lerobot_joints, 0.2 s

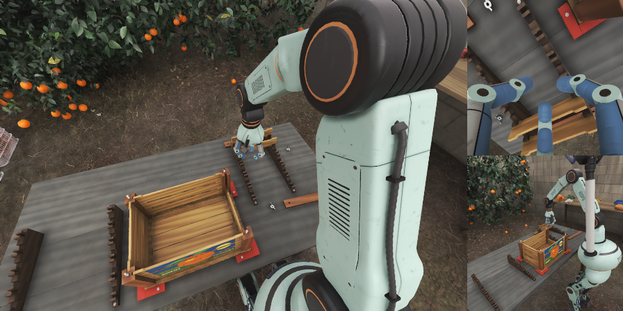R joints 1 20 107 -2 49 -25, 440 -12 171, -6 -2 -100, 90 44 -7, 32, tips 0 -24 147, 21 12 147, -21 12 147. Torso joints 277. Base. Head -18 52. Camera 44 186 721, 59 -20 -79, -32 -95 0
{"j1.pos": 0.8, "j2.pos": 20.0, "j3.pos": 106.7, "j4.pos": -1.8, "j5.pos": 49.1, "j6.pos": -25.5, "grip.pos": 23, "thumb_x.pos": 0.0, "thumb_y.pos": -24.3, "thumb_z.pos": 146.9, "index_x.pos": 21.0, "index_y.pos": 12.2, "index_z.pos": 146.6, "middle_x.pos": -20.6, "middle_y.pos": 11.7, "middle_z.pos": 146.8, "t1.pos": 277.3, "forward.pos": 0.0, "left.pos": 0.0, "turn_left.pos": 0.0, "pan.pos": -18.5, "tilt.pos": 51.9}

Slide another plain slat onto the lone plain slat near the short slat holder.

{"j1.pos": 5.0, "j2.pos": 27.0, "j3.pos": 96.2, "j4.pos": -0.4, "j5.pos": 52.4, "j6.pos": -18.4, "grip.pos": 22, "thumb_x.pos": 0.0, "thumb_y.pos": -24.4, "thumb_z.pos": 146.9, "index_x.pos": 20.3, "index_y.pos": 11.8, "index_z.pos": 146.9, "middle_x.pos": -20.7, "middle_y.pos": 11.7, "middle_z.pos": 146.8, "t1.pos": 277.3, "forward.pos": -0.1, "left.pos": 0.2, "turn_left.pos": 0.0, "pan.pos": -18.4, "tilt.pos": 51.9}
